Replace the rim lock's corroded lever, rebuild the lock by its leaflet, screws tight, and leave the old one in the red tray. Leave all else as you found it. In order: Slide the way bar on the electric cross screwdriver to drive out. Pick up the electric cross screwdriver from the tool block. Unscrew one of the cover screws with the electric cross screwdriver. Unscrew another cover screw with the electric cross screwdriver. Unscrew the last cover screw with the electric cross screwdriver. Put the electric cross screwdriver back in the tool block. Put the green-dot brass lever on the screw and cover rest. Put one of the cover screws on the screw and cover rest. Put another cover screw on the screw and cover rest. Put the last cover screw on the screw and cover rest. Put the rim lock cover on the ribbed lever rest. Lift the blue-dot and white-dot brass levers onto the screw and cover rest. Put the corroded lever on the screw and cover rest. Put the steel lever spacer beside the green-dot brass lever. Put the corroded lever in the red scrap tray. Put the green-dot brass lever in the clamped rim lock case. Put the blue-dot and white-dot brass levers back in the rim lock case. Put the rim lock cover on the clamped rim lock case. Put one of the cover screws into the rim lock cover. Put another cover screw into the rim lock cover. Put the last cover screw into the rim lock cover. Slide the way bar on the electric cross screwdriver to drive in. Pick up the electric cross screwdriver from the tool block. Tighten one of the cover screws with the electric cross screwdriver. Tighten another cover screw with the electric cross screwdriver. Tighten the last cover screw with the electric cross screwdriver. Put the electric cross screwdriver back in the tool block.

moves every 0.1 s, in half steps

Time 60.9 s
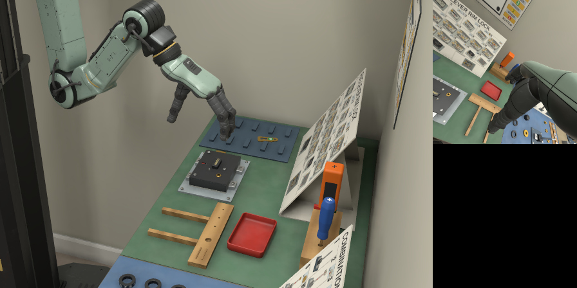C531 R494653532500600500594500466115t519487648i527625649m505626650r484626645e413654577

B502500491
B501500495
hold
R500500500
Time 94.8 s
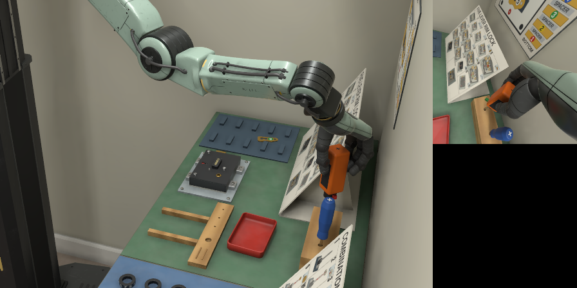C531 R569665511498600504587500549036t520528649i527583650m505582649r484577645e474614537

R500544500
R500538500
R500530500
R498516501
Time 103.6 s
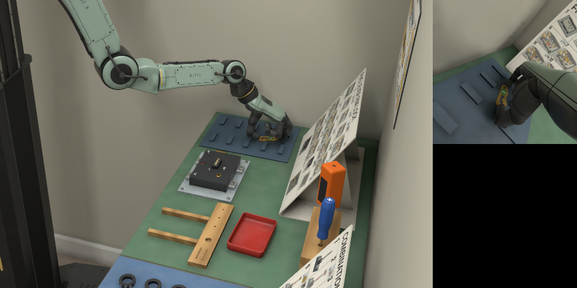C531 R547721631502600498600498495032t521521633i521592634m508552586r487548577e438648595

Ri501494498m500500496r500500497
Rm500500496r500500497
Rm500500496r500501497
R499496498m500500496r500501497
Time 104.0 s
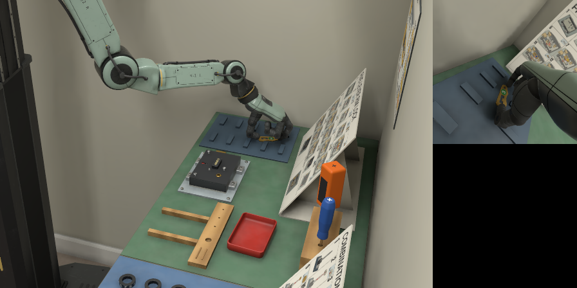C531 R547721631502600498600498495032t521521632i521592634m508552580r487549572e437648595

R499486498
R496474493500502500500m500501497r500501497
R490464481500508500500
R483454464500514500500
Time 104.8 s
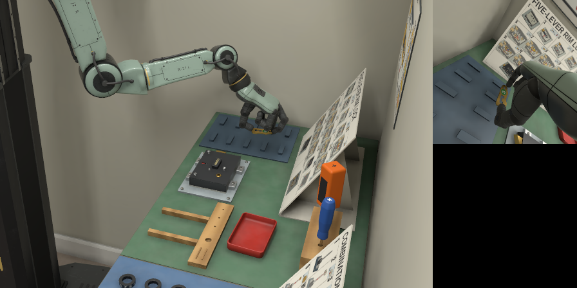C531 R539706617501600499597498476033t521521632i521592634m508554575r487552568e427652589

R457492410498534501500
R456500408498534501500
R456502408498536501500
R456502408498536501500
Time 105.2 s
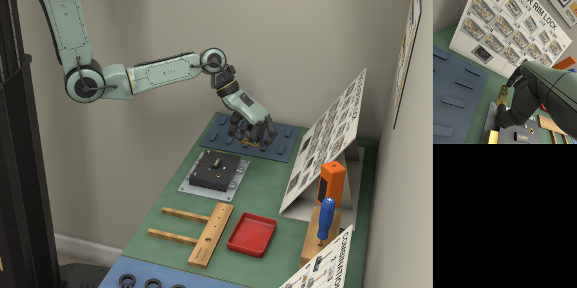C531 R529705595501600498586499449033t521521632i521592634m508554575r487552568e417654585

R456502408498534501500
R456500408498534501500
R457500410498536501500
R456502408498536501500
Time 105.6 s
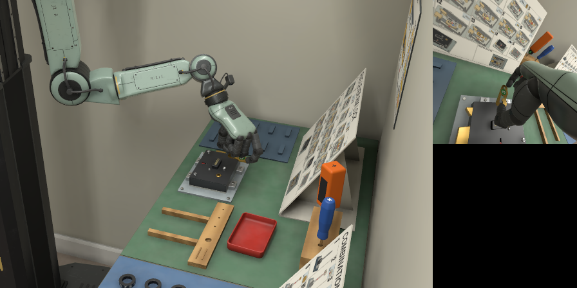C531 R519705575500600498570499429033t521521632i521592634m508554575r487552568e409654582

R456502408498536501500
R456500408498536501500
R456500408498534501500
R456502408498534501500
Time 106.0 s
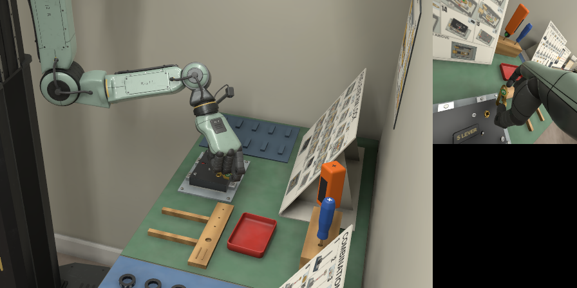C531 R510705557500600499551499414033t521521632i521592634m508554575r487552568e405654582

R456504408498536501500
R456508408498536501500
R456512408498536501500
R456516408496534502500
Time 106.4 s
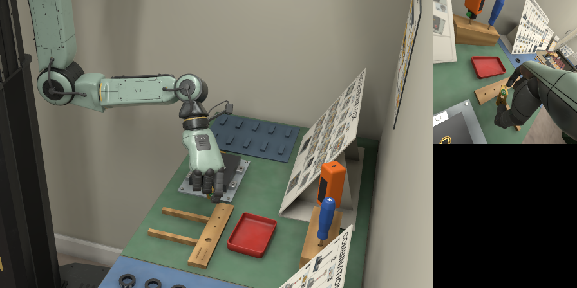C531 R500706537499600500527500404033t521521632i521592634m508554575r487552568e404654582

R456518408496534502500
R457520410498534501500
R458520411498534501500
R466524427496528502500
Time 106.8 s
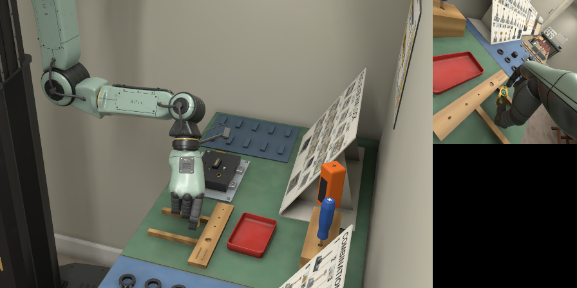C531 R489711515499600500499500400033t521521632i521592634m508554575r487552568e408654581

R481528456498518501500
R490524481498508501500
R496512493
hold
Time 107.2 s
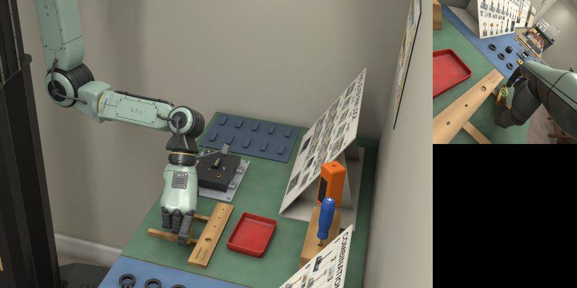C531 R487715509498600500491500400033t521521632i521592634m508554575r487552568e410654580

hold
hold
R500502500500504500500
R501504502500506500500
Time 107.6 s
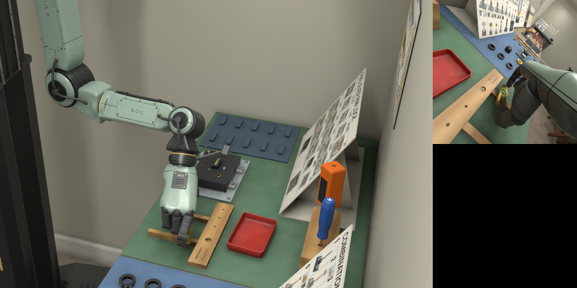C531 R487716509498600499489499401033t521521632i521592634m508554575r487552568e410654580

R501506502500506500500
R499506503500504500500
R498504501500504500500
R498504501500506500500
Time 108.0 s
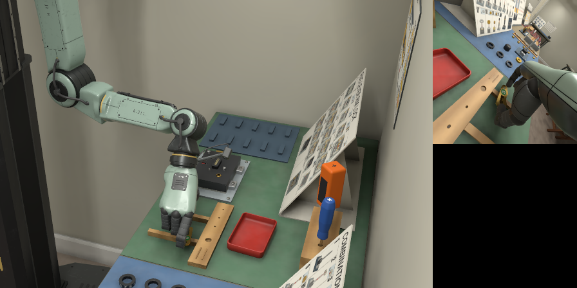C531 R486717509498600499485499401033t521521632i521592634m508554575r487552568e411654579

R501504502500506500500
R501506502500504500500
R498506501500504500500
R498504501500506500500
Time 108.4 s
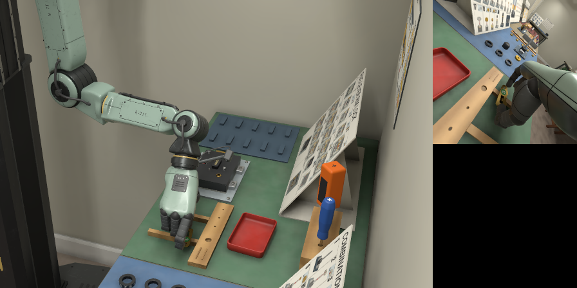C531 R486718509498600499481499402033t521521632i521592634m508554575r487552568e412654579

hold
Rt501504500i500496499
R500498500t500501500i500498500
R500494500t500500501i500500501
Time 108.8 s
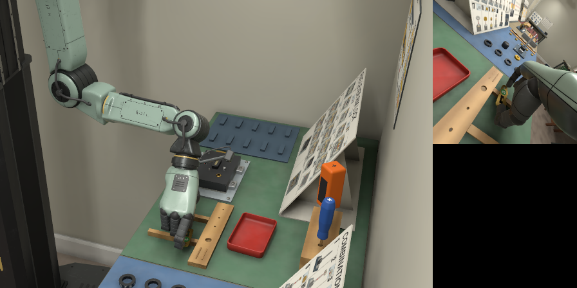C531 R486718510498600499480499402033t521521633i521592634m508554575r487552568e412654579

R500492500t499499502i500501502
R500494500t498499501i500502502
R500496500t499496506i499504506m500499505r500498504
Rt499495509i498505509m500498509r500497507
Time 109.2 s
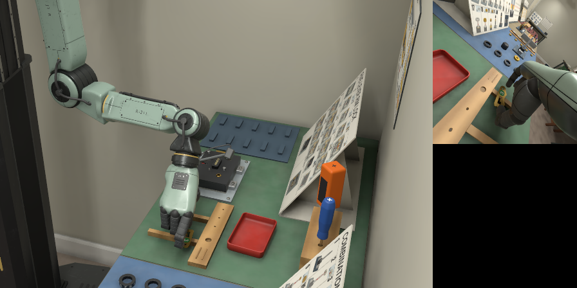C531 R486717509498600499480499402038t519517638i520596640m508553579r487551570e412654579

Rt500496507m500498509r500497508
Rm500500507r500499506
Rm500500505r500500504
Rr500500503
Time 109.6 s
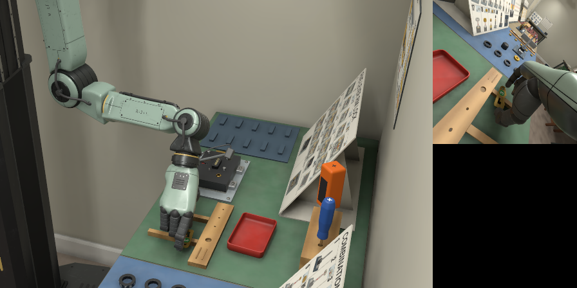C531 R486717509498600499480499402041t520515643i519598645m508552588r487549578e412654579

R500498500t500499500
R500488500m500500501
R501476502500498500500
R505466506500492500500
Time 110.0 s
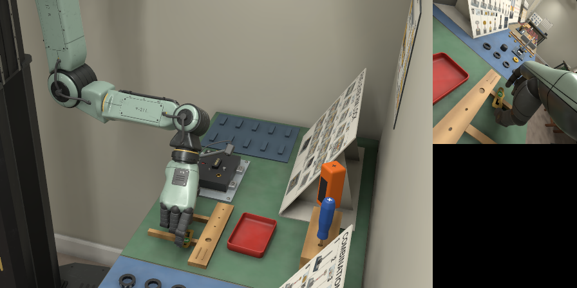C531 R487713510498600499482499402042t520514643i519598645m508552589r487549579e412654579

R514462509498484501500t500502497i501498497
R520474512496474500500t501506491i501495492
R525490514496468500500t502508487i502493487
R529498516496466500500t502509490i502492490
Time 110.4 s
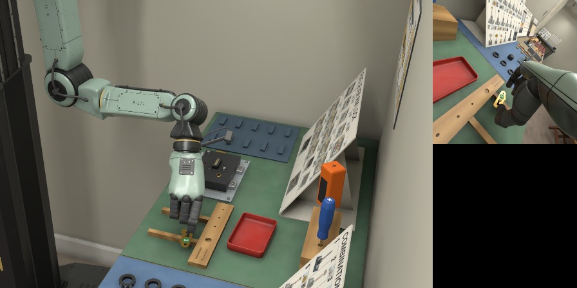C531 R491708512498600496502496400030t521522632i521591633m508552589r487549579e410654580

R529498516496464500500t502510495i502491495
R526498516496464500500t501509499i502490499
R524498516496466500500i501490500
R521498518495466498500t500503500i501495500
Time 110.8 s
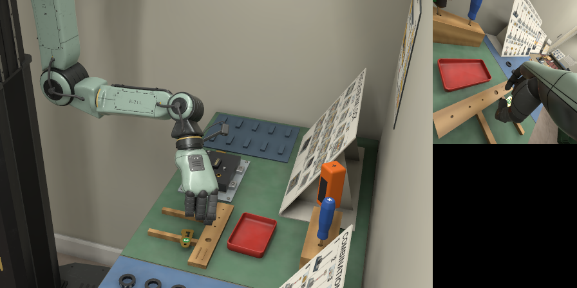C531 R497708516499600492529492405014t522532629i523578631m508552589r487549579e406654582

R519500519495464498500t500504500i501495500
R516500518496464500500t500506500i500496500
R515498519497466499500t500498499i500497499m500500499
R511498521497466499500t500498500i500499500m500501500
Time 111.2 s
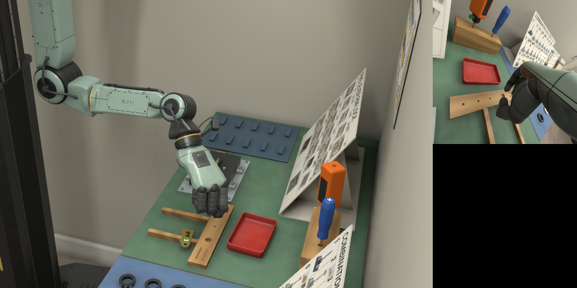C531 R501708520501599488553490416010t522534629i524574630m508552589r487549579e402654584

R509498522495466498500t500501500
R507498521495466498500t500504500
R502500521496466500500t500500499
R502498521496464500500t500502499i500497499m500500499r500500499
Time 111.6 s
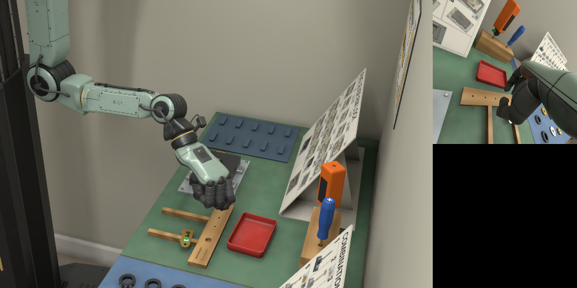C531 R503707525504599485574486434008t522536628i524574631m508553589r487549579e397654586

R501498524497464499500t500501500i500500499m499500500r500500501
R501498524497466499500t500499500i500500499
R500500522496466500500t500502499i500498499m500500499r500500499
R501500524496466500500t500504499i500496499m500500496r500500496
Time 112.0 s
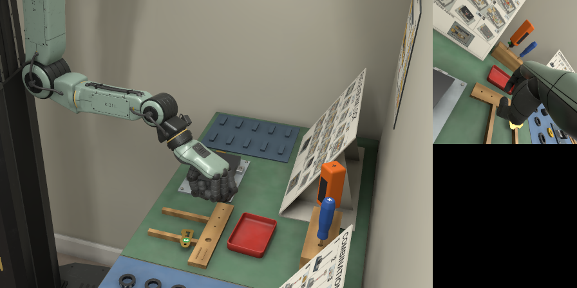C531 R503707530508598483589485456006t522538628i524572629m508553588r487549579e393653588

R503500523496466500500
R500500522496464500500t500500501i500503501m500500502r500500502
R500498522496464500500
R500498522496466502500
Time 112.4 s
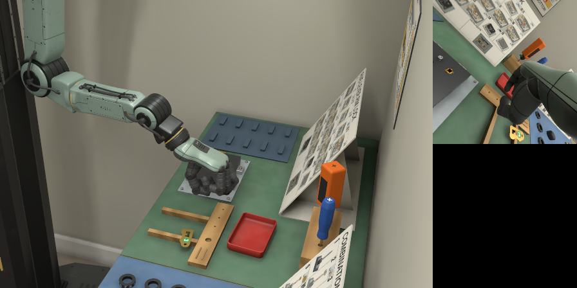C531 R503707534512598482596484479005t522539629i524573630m508553588r487548579e392653590

R500498522498466501500m500500501
R502498521497464499500
R502498521496464500500
R500500522496466500500
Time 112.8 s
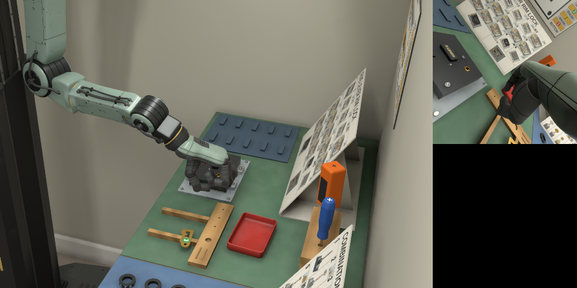C531 R504706540517597483598484509006t522539629i524574630m508553589r487549580e393653590

R501500524496466502500
R501500524496464502500
R502498521496464500500
R500498521496466500500
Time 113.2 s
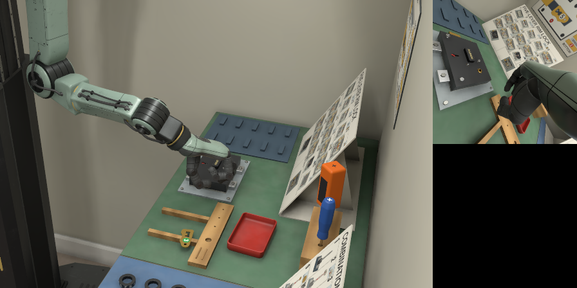C531 R505706545522596484592485536006t522539629i524574630m508553589r487549580e396653589

R497500524496466502500
R495500525496464502500
R494498523496464502500
R491498525496466502500
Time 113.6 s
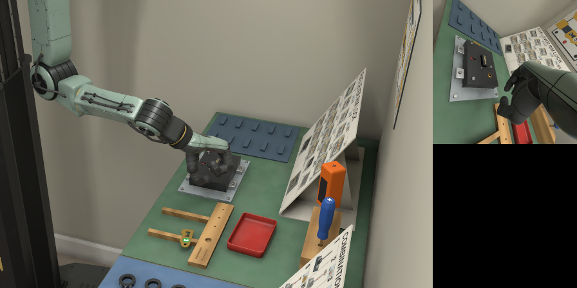C531 R503705551525596486579488560006t522539629i524574630m508553589r487549580e399654587

R489498526496466502500
R484498526496466502500
R483500527496466502500
R481500528496464502500
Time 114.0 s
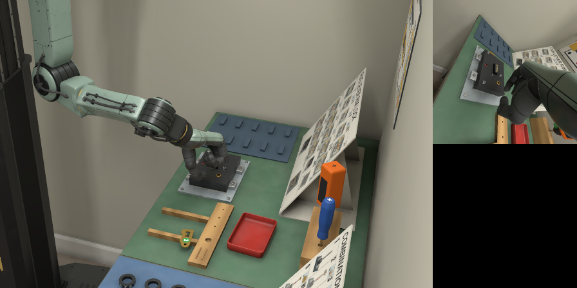C531 R500705557527596490561491579006t522539629i524574630m508553589r487549580e400654586

R479498529496464502500
R479498529496466502500
R477500530496466502500
R477500530496466502500
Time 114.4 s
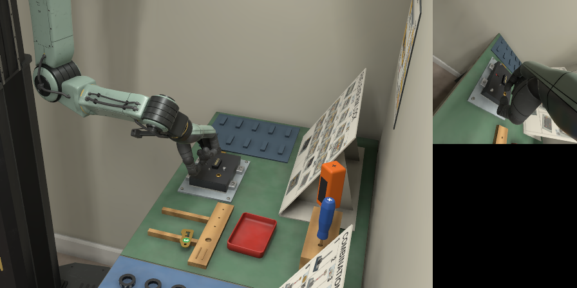C531 R495705564529596494538495593006t522539629i524574630m508553589r487549580e401654585

R478498527496468502500
R486498516498480501500
hold
hold
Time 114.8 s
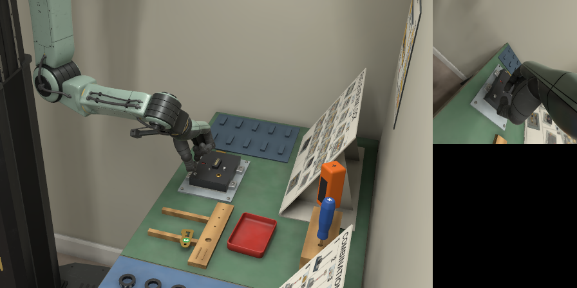C531 R493705567529596496526496596006t522539629i524574630m508553589r487549580e401654585

hold
R497510504500496500500
R495520507498490501500
R495514507
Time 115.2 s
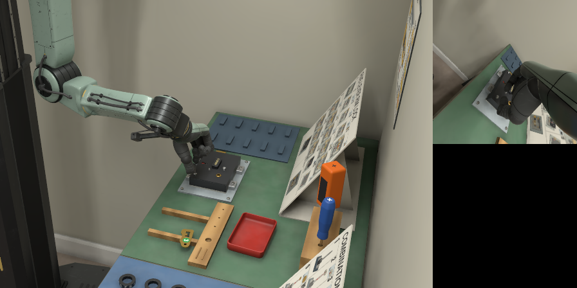C531 R492707568529596497522497598006t522539629i524574630m508553589r487549580e401654585

R499504503
R500500500
hold
hold
R500516500
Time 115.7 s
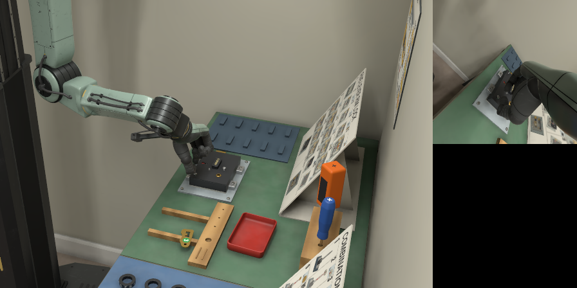C531 R492708568529596497522497598006t522539629i524574630m508553589r487549580e401654585

R498530501
R498528501499498498500
R500520500
R500510500500500500500
